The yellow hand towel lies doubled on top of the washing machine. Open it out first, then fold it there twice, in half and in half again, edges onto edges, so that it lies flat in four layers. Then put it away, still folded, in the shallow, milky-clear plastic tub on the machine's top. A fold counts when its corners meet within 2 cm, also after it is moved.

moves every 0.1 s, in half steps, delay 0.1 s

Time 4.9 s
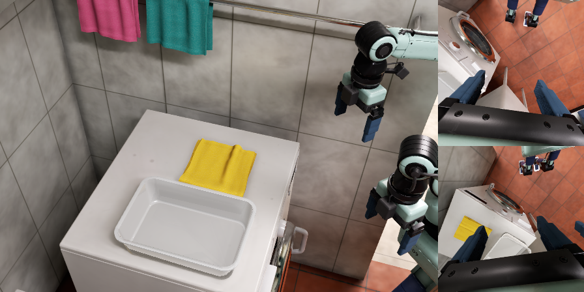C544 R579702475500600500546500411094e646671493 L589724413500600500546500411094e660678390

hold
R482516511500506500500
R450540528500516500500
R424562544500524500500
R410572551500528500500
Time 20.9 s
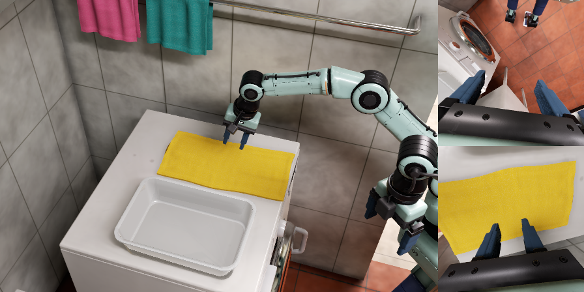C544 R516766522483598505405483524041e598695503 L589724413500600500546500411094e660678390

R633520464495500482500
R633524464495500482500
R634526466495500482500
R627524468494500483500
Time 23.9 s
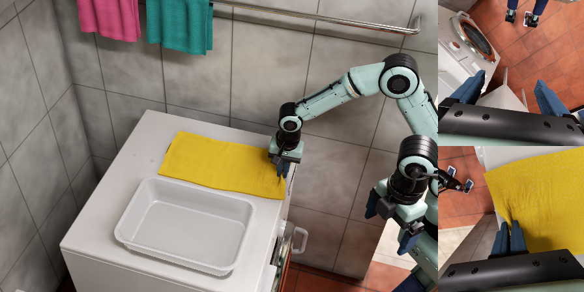C544 R550786513499600500403499525005e612684502 L589724413500600500546500411094e660678390

R580474478
R585482478
R588486478
R583488478
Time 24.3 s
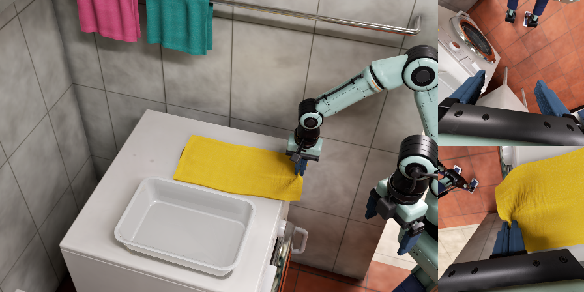C544 R562782509499600500403499525004e622678501 L589724413500600500546500411094e660678390

R559492483
hold
hold
hold
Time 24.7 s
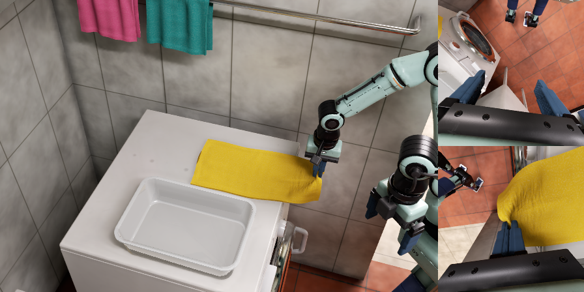C544 R573780506499600500403499525004e631675500 L590724413500600500546500411094e660678390

hold
hold
hold
hold
hold
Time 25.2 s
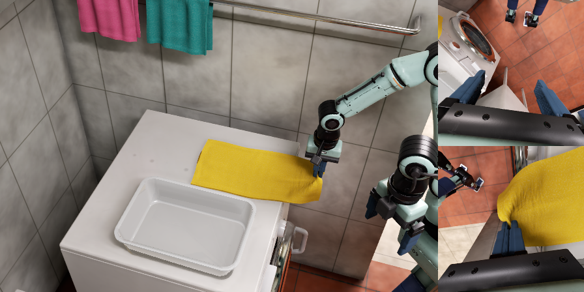C544 R573780506499600500403499525004e631675500 L589724413500600500546500411094e660678390

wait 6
R496494502
R473468505500500497500
R447438511
R419428518
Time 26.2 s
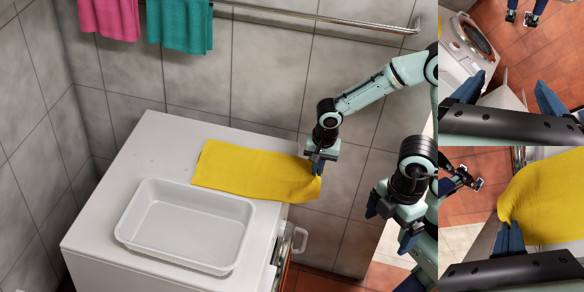C544 R569776507500600500403500525004e630675500 L590724413500600500546500411094e660678390

R402434521
R392446523
R386456523
R382466525
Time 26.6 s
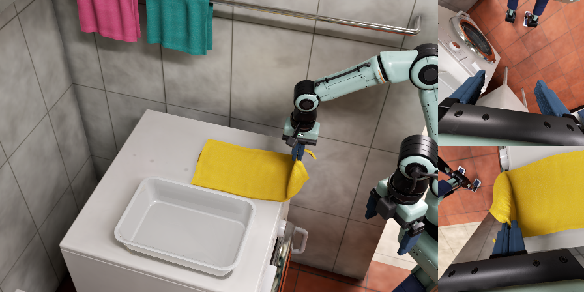C544 R554766511501600500403501525004e623678501 L589724413500600500546500411094e660678390

R379476525
R378484527e399570513
R375490527500500503500
R375502530502500510500
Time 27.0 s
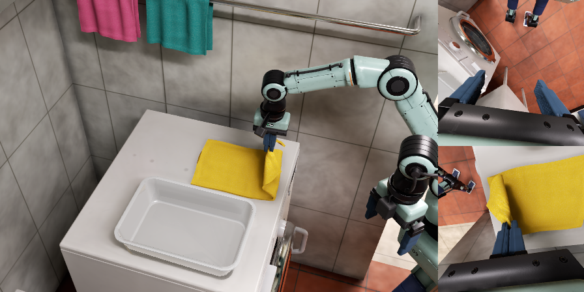C544 R533762515501600500403501525004e607687502 L589724413500600500546500411094e660678390

R374514528507500520500
R374528528508500529500
R374536528510500536500
R384546526512500538500
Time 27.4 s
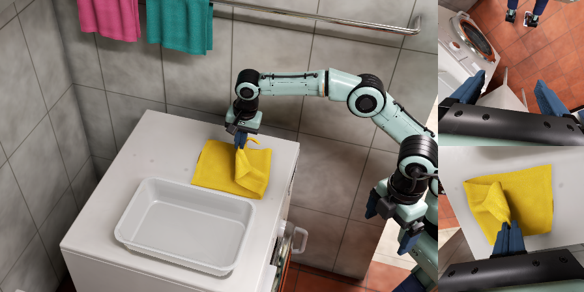C544 R509766520488599503404488525004e589705503 L589724413500600500546500411094e660677390

R396554524511500535500
R417558519508500529500
R436562514505500521500
R448564512504500517500
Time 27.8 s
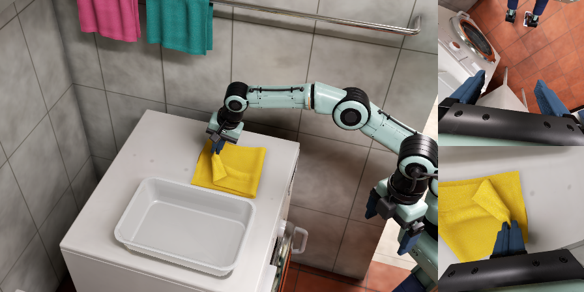C544 R494776524471595508408470524004e583715503 L589724413500600500546500411094e660677390

R457564509503500514500
R472546507503500511500
R486522503
hold
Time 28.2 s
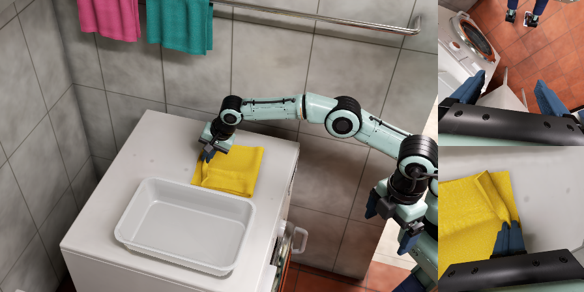C544 R488785525466593510410464523004e581720503 L589724413500600500546500411094e660677390

hold
hold
hold
hold
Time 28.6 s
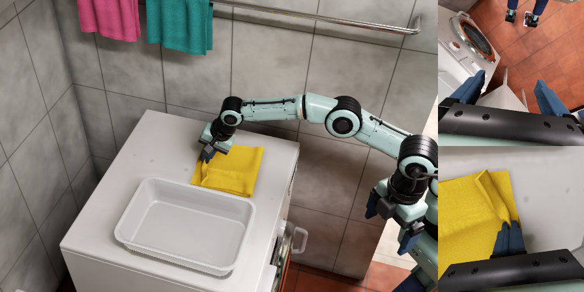C544 R488785525465593510410464523004e581720503 L589724413500600500546500411094e660677390

hold
R500492500500500500531
R497482500500500503500
R486472503502500510500
R476464505504500517500
R476442505505500518500
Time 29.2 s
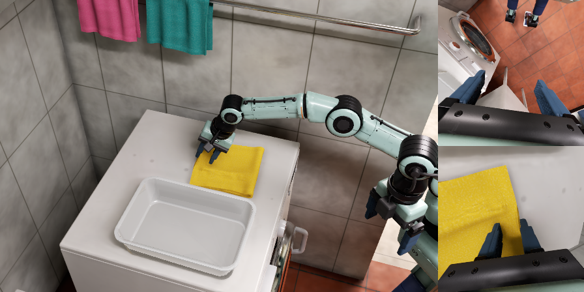C544 R487781525462592510411461523035e582718503 L589724413500600500546500411094e660678390

R483422504503500514500
R493434502
R499462501
hold
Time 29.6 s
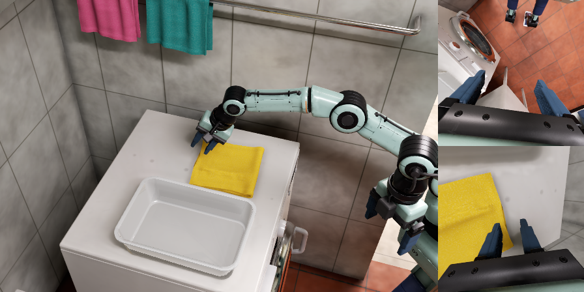C544 R484770526455589512414454522035e583715502 L590724413500600500546500411094e660677390

hold
hold
R509502505504484498500
R516502512508470497500
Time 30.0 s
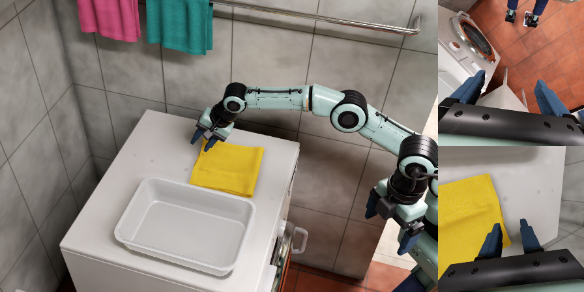C544 R484770526455589512414454522035e583715502 L589724413500600500546500411094e660678390

R525502517511458494500
R525500517511454494500
R528502517512454492500
R526502519512454492500
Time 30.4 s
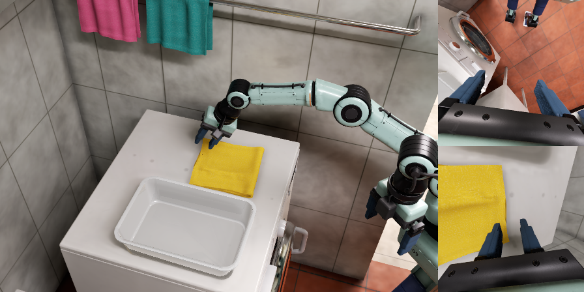C544 R487770528456589508410456501035e586712506 L589724413500600500546500411094e660678390

R528502517512454492500
R528502517510454493500
R526502519511454494500
R528502520511454494503
